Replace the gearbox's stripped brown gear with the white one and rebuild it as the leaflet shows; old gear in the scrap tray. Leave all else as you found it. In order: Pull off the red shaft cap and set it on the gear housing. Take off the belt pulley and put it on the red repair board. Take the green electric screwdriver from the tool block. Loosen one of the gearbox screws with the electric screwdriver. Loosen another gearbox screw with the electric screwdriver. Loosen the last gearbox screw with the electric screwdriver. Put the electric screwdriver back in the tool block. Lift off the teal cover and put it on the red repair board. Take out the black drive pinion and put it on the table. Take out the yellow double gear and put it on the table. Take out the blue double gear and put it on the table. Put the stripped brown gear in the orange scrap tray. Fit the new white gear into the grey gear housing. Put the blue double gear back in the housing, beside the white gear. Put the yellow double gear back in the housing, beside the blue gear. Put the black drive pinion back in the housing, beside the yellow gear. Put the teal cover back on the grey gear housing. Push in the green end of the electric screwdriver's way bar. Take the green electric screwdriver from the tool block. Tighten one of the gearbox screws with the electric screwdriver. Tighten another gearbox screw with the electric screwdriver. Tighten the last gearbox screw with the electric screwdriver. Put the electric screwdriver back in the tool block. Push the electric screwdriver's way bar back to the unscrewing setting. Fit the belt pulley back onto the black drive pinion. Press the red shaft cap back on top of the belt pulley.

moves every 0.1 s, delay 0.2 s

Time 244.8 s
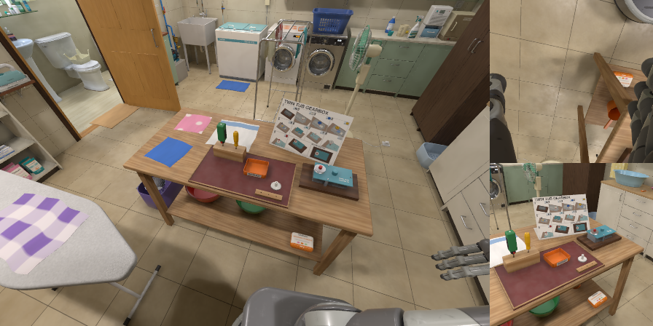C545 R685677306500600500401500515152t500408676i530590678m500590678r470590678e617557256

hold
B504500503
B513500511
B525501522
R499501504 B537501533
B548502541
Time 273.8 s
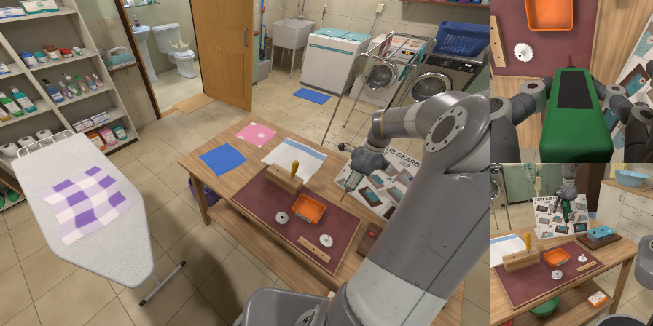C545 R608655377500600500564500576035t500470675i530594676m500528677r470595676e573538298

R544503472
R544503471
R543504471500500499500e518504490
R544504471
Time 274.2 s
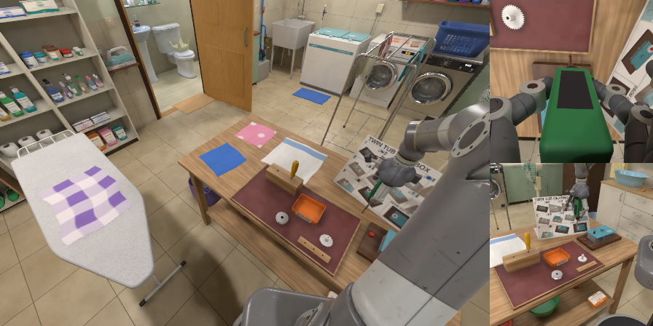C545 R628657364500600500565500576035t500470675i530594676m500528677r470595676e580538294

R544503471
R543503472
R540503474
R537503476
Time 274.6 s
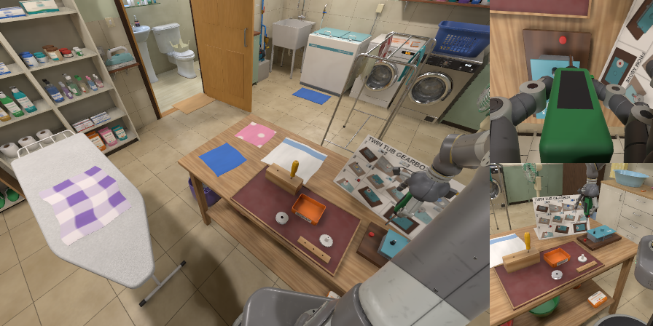C545 R645659353500600500564500576035t500470675i530594676m500528677r470595676e588541290

R528502481
R518501487
R508500494
hold
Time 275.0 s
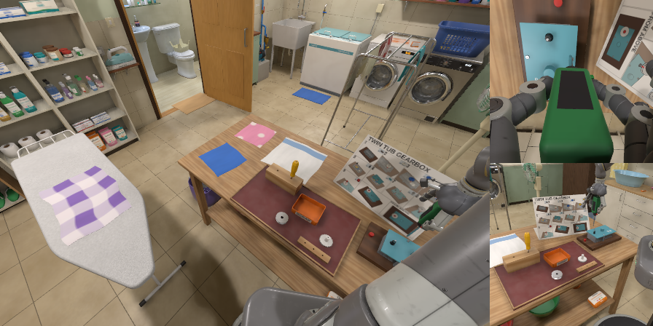C545 R663661342500600500564500576035t500470675i530594676m500528677r470595676e595544288

R500498500
hold
hold
hold
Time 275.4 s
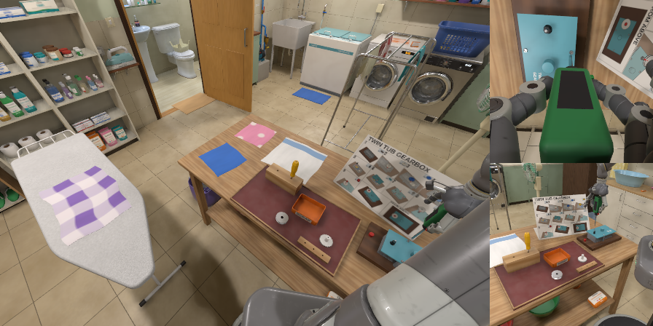C545 R665661340501600500564500576035t500470675i530594676m500528677r470595676e596545287

R499506500500500499500
R499512500501500498500
R499512500
R500508499
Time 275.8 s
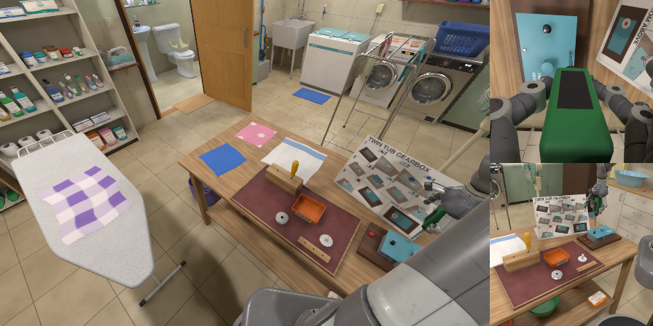C545 R665663340502600500565499576035t500470675i530594676m500528677r470595676e596545288

R500507499
R500506500
R500505500
R499507500
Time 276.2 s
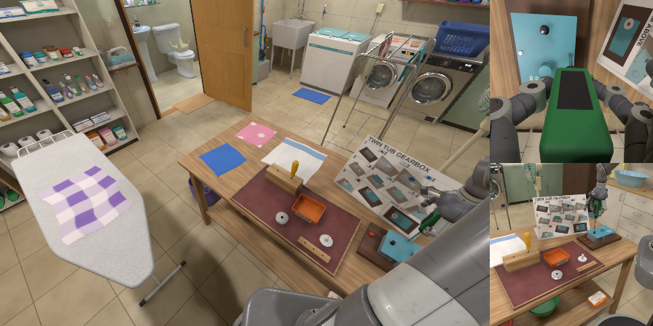C545 R665667340502600501565498576035t500470675i530594676m500529677r470595676e597546288

hold
Rt500524492m500461484r500499500
hold
hold
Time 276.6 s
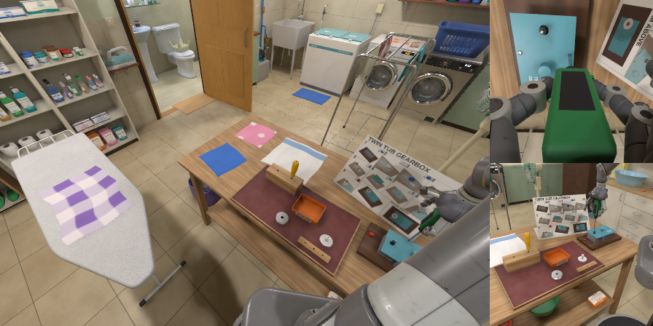C545 R666667341503600501565498576035t500471675i530594676m500529677r470595676e598546289

hold
hold
hold
hold
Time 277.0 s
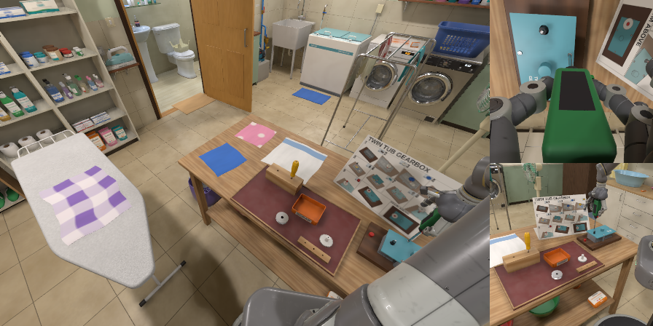C545 R666667341503600501565498576035t500471675i530594676m500529677r470594676e598546289

hold
hold
R500507500
hold
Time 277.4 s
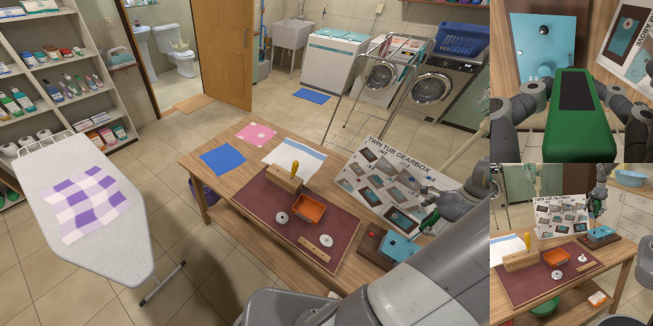C545 R666667341503600501565497576035t500471675i530594676m500529677r470594676e598546289

hold
R499507499
hold
hold
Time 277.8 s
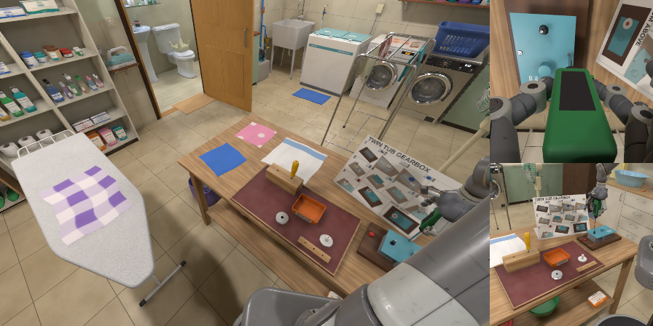C545 R666667341503600501565498576035t500471675i530594676m500529677r470594676e598546289

hold
hold
hold
R499507500
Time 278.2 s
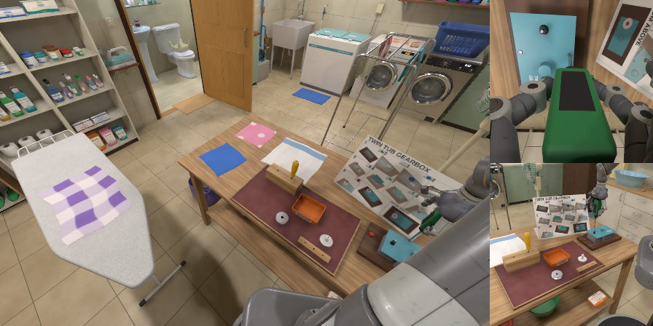C545 R666666341503600501565497576035t500471675i530594676m500529677r470594676e598546288

hold
hold
hold
hold
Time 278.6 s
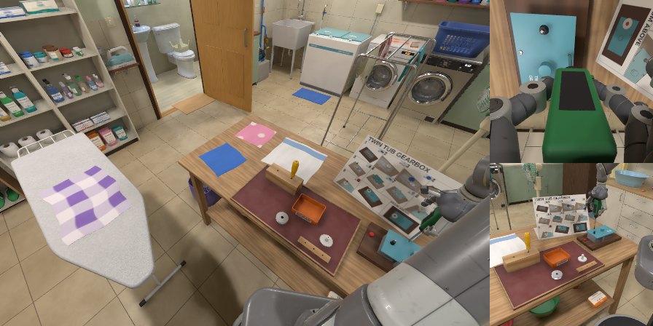C545 R666666341503600501565498576035t500471675i530594676m500529677r470594676e597546288

hold
hold
hold
R500507500
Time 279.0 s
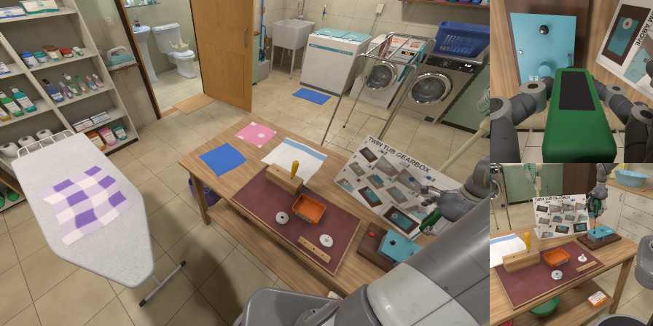C545 R666666341503600501565497576035t500471675i530594676m500529677r470594676e597546288

hold
hold
R499507499
hold
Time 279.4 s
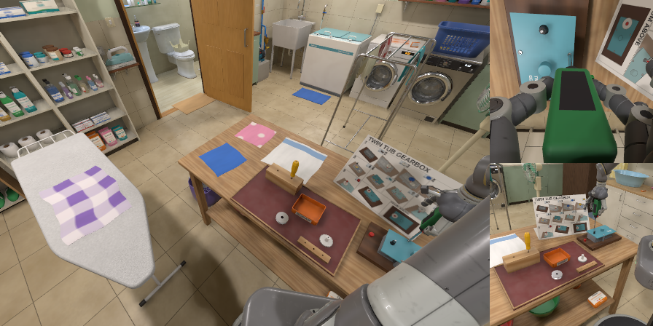C545 R666666341503600501565498576035t500471675i530594676m500529677r470594676e597546288

hold
hold
R499499500
R499491500
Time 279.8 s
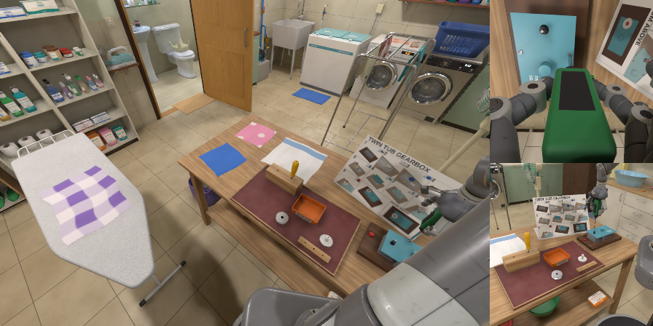C545 R666666341503600501565498576035t500471675i530594676m500529677r470594676e597546288

R501483498
R502479495t500523492m500463483
R506485486m500464484
R511492477
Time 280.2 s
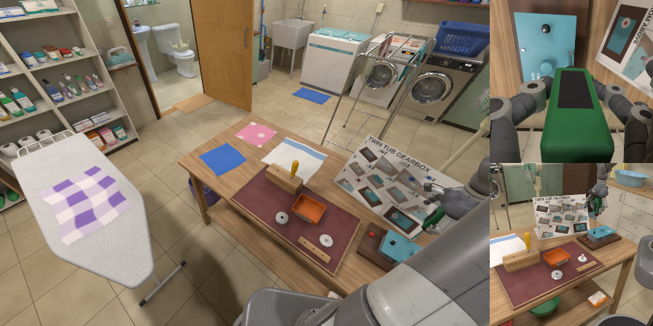C545 R666662340503600501564498576035t500470675i530594676m500528678r470594676e596544287

R516498467t500522493m500465485
R518502460
R518504459
R517503463e509501483
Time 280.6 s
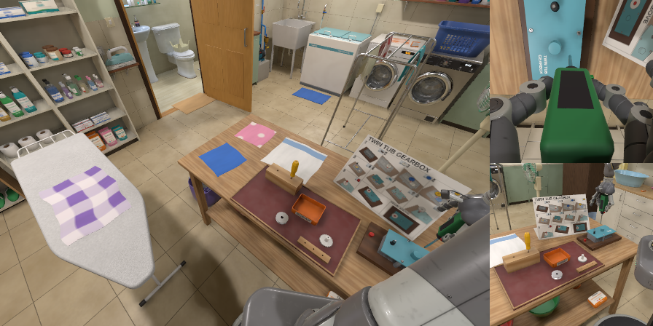C545 R671659328502600501564498576035t500470675i530594676m500528678r470594676e595543283

R513502471t500521493
R509501480m500466486
R504500491
Rm500467486
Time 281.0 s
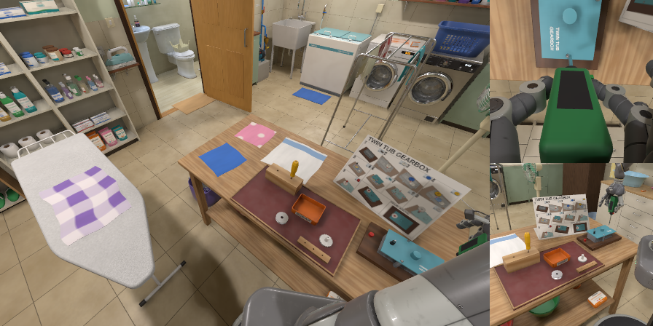C545 R678661314502600501564498576035t500470675i530594676m500528678r470594676e599543276

hold
hold
R499506500
R499512499
R500512499
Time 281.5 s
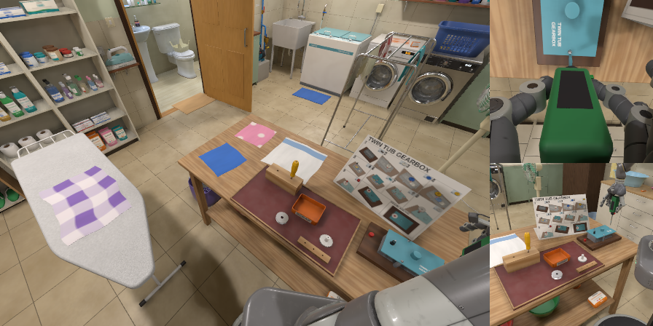C545 R679661312502600501564498576035t500470675i530594676m500528678r470594676e599543275

R500509500
R499507500
R499506500
R499506500
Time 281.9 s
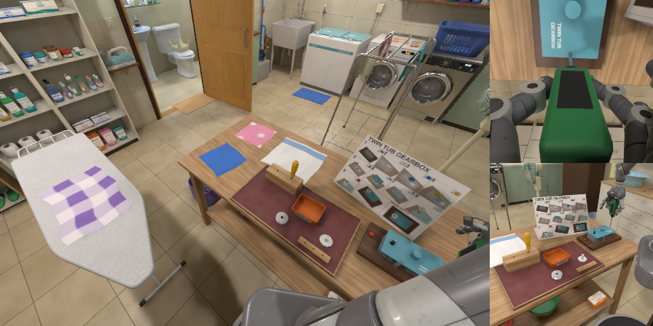C545 R679666312502600501565498576035t500470675i530594676m500528678r470594676e601545276

R500507500
R500508500m500466486
R499507500500500501500
Rt500522493m500465485
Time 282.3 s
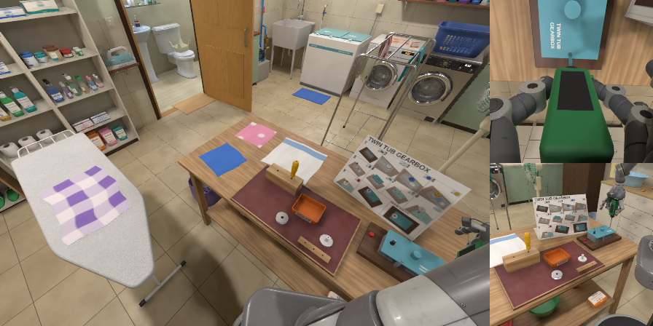C545 R679667312503600501565498576035t500470675i530594676m500528677r470594676e602545276

hold
hold
hold
hold
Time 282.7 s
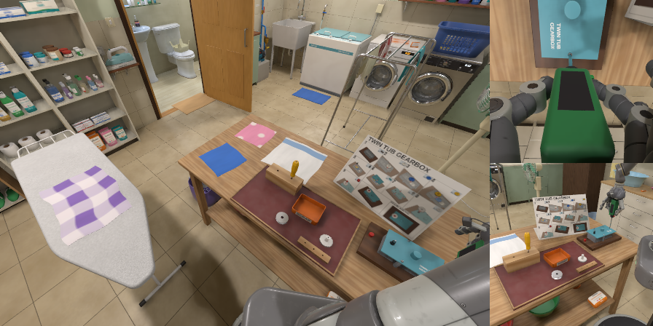C545 R679667312502600501565498576035t500470675i530594676m500529677r470594676e602545276

R499508500
hold
Rm500464485
R499508500t500523492
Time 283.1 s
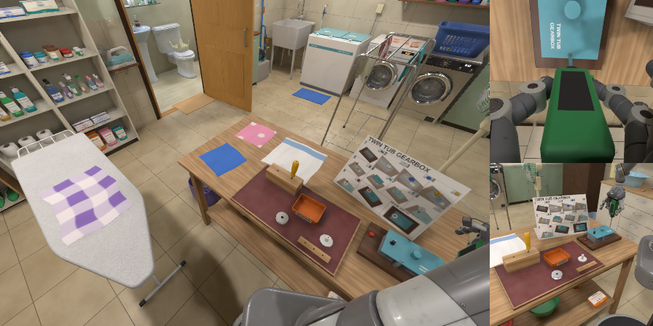C545 R679667312502600501565498576035t500470675i530594676m500529677r470594676e602545276

hold
hold
R499508500
hold
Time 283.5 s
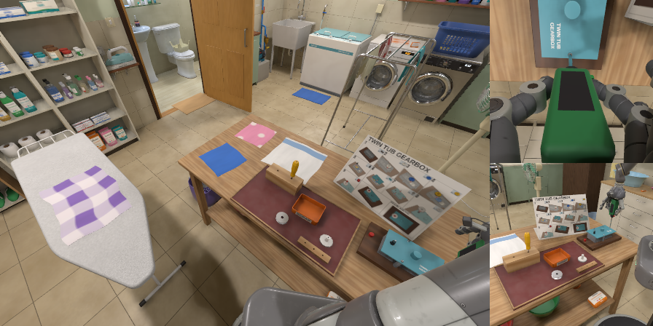C545 R679667312502600501565498576035t500470675i530594676m500529677r470594676e602545276

Rt500524492
R499508500
hold
hold
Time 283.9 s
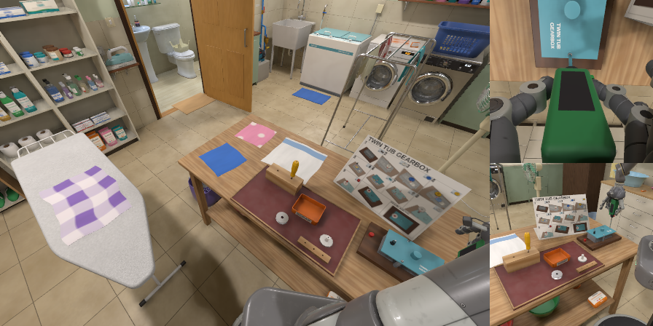C545 R679666312502600501565498576035t500471675i530594676m500529677r470594676e602545276

hold
R499508500
hold
hold
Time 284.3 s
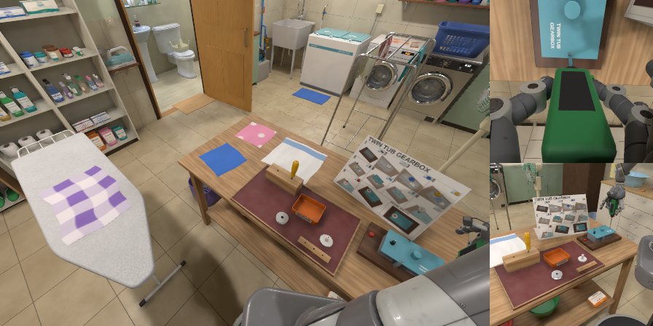C545 R679666312502600501565498576035t500471675i530594676m500529677r470594676e602545276

hold
hold
R499507500
hold
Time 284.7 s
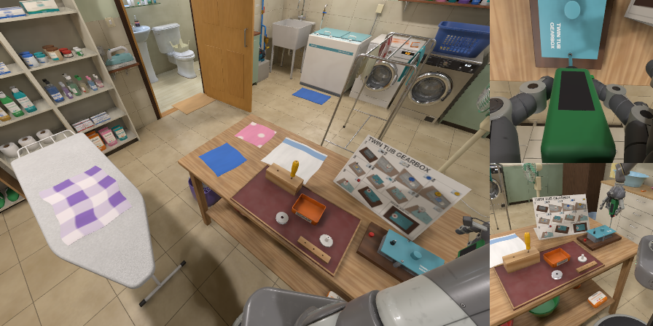C545 R679666312502600501565498576035t500471675i530594676m500529677r470594676e602545276

hold
hold
hold
hold
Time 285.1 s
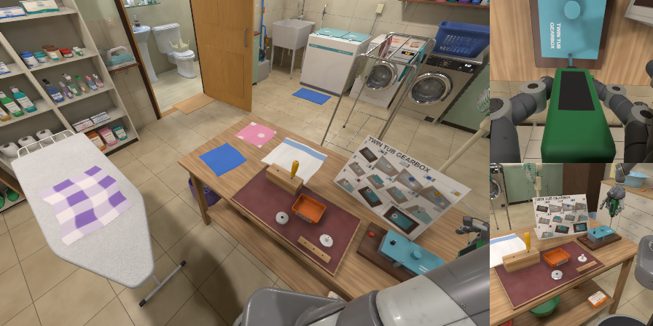C545 R679666312502600501565498576035t500471675i530594676m500529677r470594676e602545276

R499498500
R499490500
R499481500
R495477501
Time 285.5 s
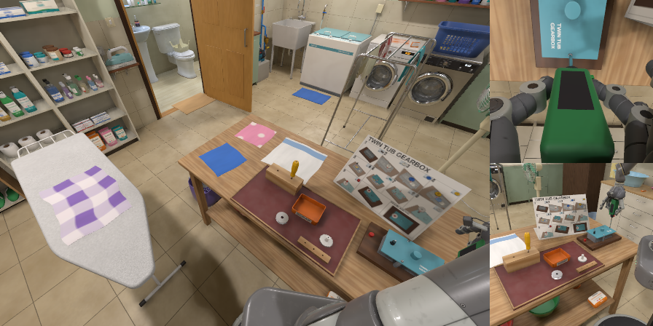C545 R679666312502600501565498576035t500470675i530594676m500529677r470594676e601545276

R488481503t500523492m500465486
R480487506
R467497510
R457504513
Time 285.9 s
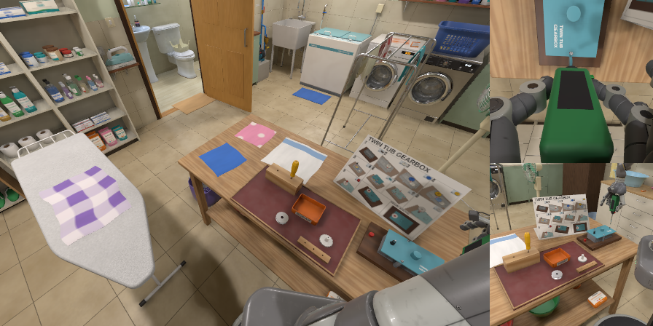C545 R676658313502600501565498576035t500470675i530594676m500529677r470594676e597541275

R454507514t500522492m500466486
R458507513
R467506510
R478504506
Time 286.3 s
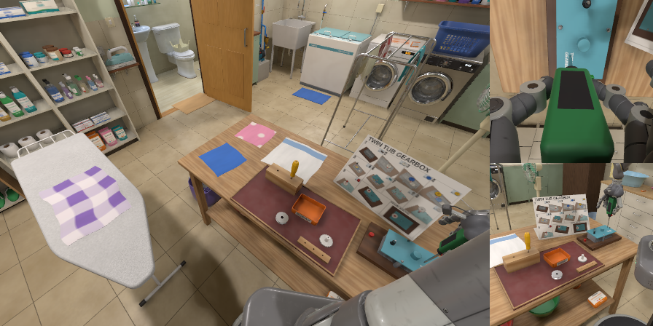C545 R659659318502600501565498576035t500470675i530594676m500529678r470594676e587536275

R489501503
hold
R500499500
hold
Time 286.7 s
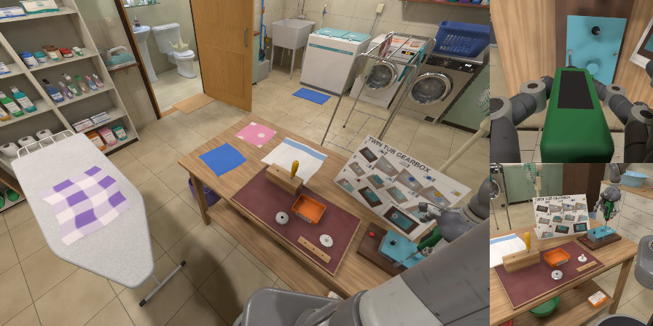C545 R649661321502600501565498576035t500470675i530594676m500529678r470594676e582533275

R500500500
R500505500
R499511500
R499512500
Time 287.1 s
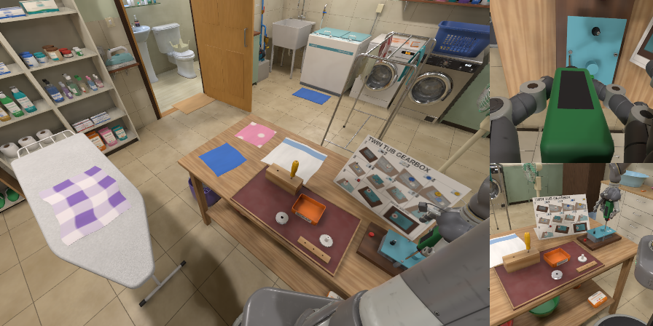C545 R649661321502600501565498576035t500470675i530594676m500529678r470594676e582533276

R500509500
R500507500
R499506500
R499506500
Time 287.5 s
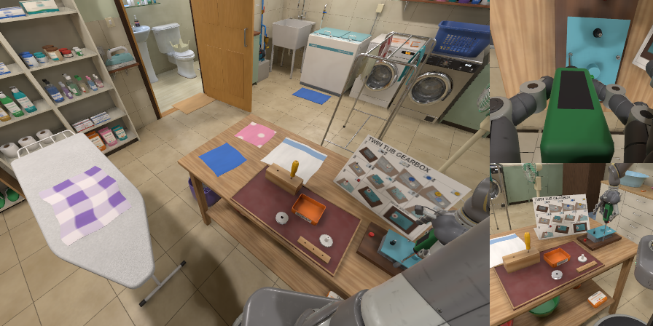C545 R649666321502600501565498576035t500470675i530594676m500529678r470594676e584535277

R499508500
R500508499500500500500
Rt500523492m500464485
R499507499
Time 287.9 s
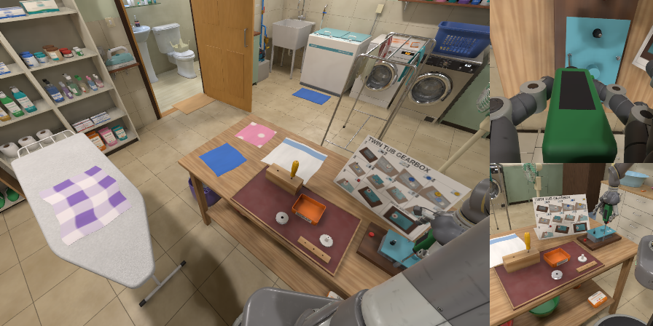C545 R649667321502600501565498576035t500471675i530594676m500529677r470594676e585535278

Rt500524492m500462484
hold
hold
hold
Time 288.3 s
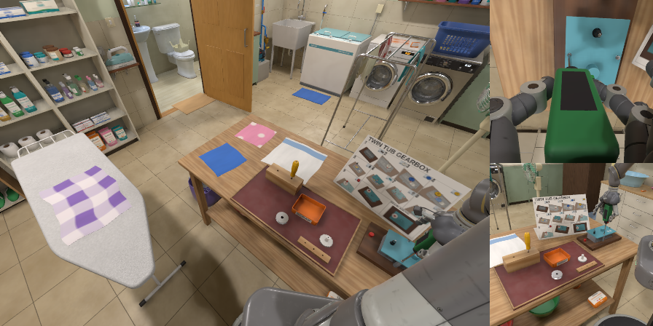C545 R649667321503600501565497576035t500471675i530594676m500529677r470594676e585535277

hold
hold
hold
hold
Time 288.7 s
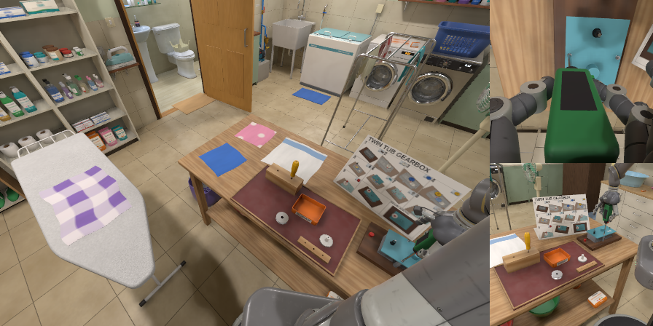C545 R649667321503600501565497576035t500471675i530594676m500529677r470594676e585535277

hold
hold
hold
R499508499
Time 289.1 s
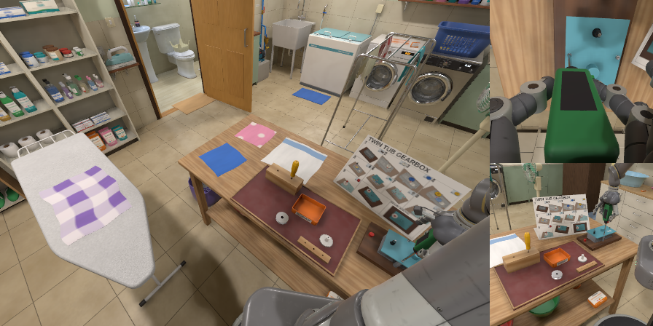C545 R649667321503600501565497576035t500471675i530594676m500529677r470594676e585535277

hold
hold
hold
hold
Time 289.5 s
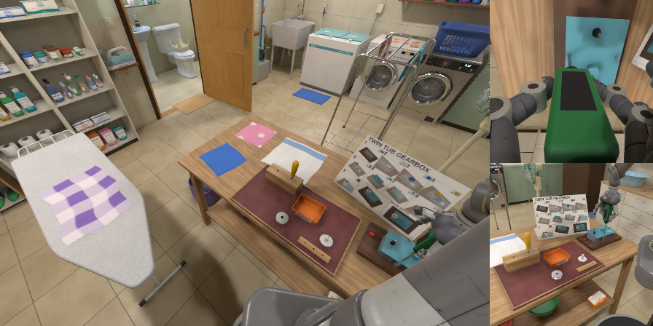C545 R649666321503600501565497576035t500471675i530594676m500529677r470594676e585535277

hold
hold
R499508500
hold
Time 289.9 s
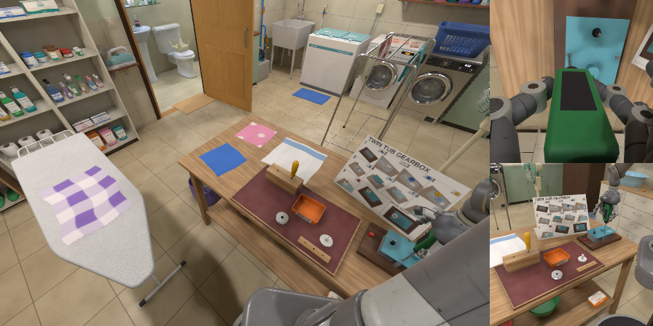C545 R649666321503600501565497576035t500471675i530594676m500529677r470594676e585535277

hold
hold
hold
hold
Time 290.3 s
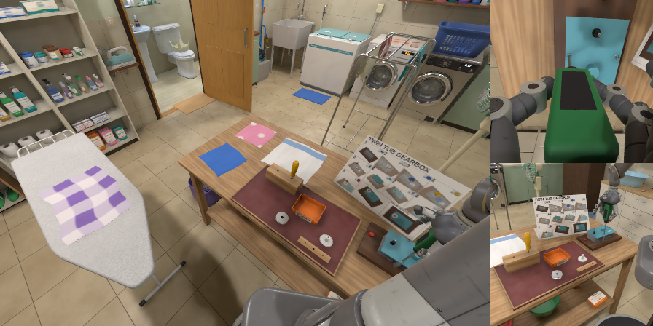C545 R649666321503600501565497576035t500471675i530594676m500529677r470594676e584535277

R499508499
hold
hold
hold
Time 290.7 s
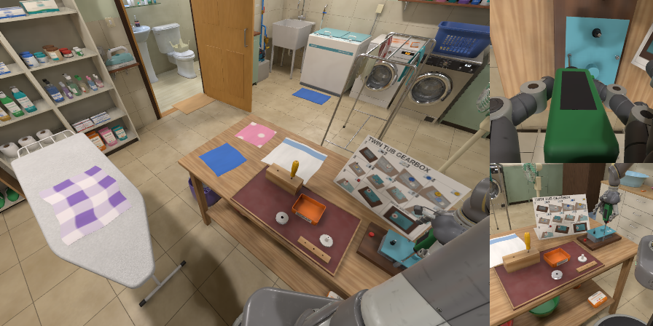C545 R649666321503600501565497576035t500471675i530594676m500529677r470594676e584535277

R499499499
R499492499
R500485500
R500482500t500524491m500464485
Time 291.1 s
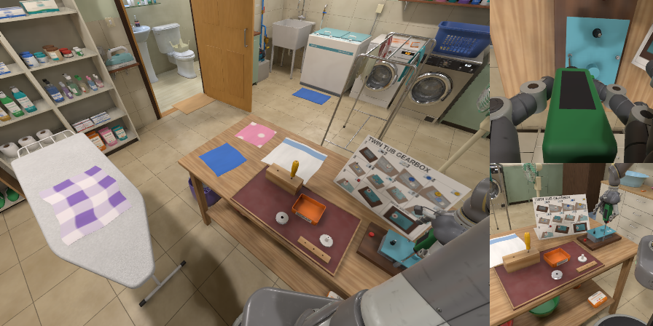C545 R649666321503600501565497576035t500471675i530594676m500529677r470594676e584534277

R500488500
Rt500523492m500465486
hold
hold
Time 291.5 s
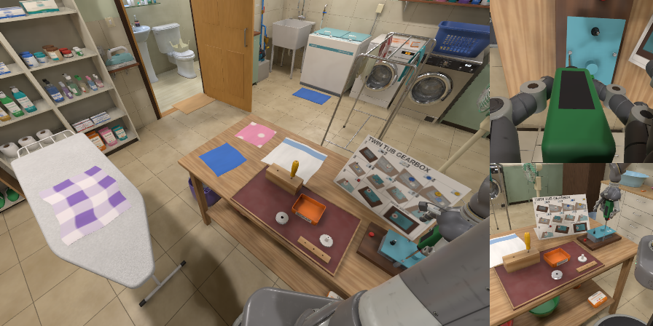C545 R649660321502600501565498576035t500471675i530594676m500529678r470594676e581533275

R493499506
R485498514
R475497523
R468497529t500522492m500466486
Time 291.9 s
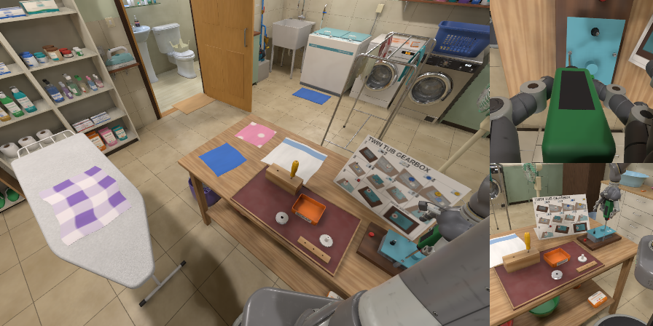C545 R648660322502600501565498576035t500471675i530594676m500529678r470594676e580533276

R463497533
R462497535
R461497536e491499507
R461496536e493499507
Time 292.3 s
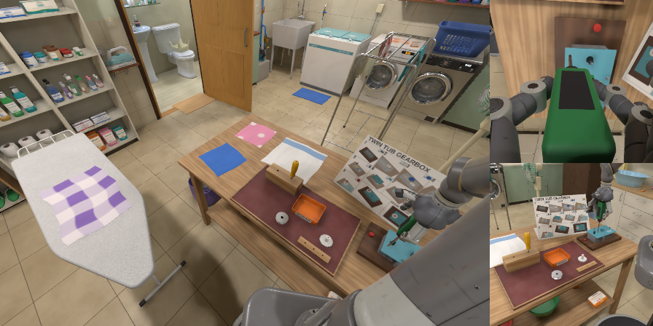C545 R635659334503600501565498576035t500471675i530594676m500529678r470594676e575531278

R461496535
R460497536
R460497536
R461497536
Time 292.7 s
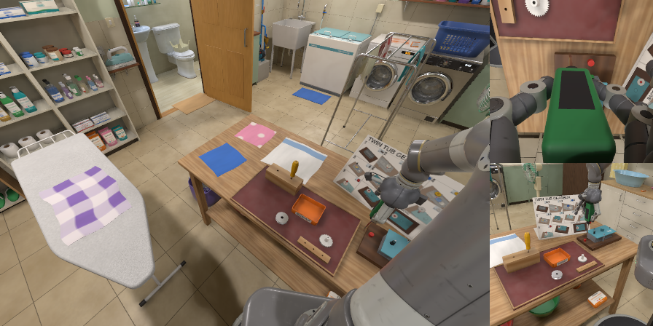C545 R617658349503600501565498576035t500471675i530594676m500529678r470594676e571531282

R461497536
R461497535
R461496535
R461496535
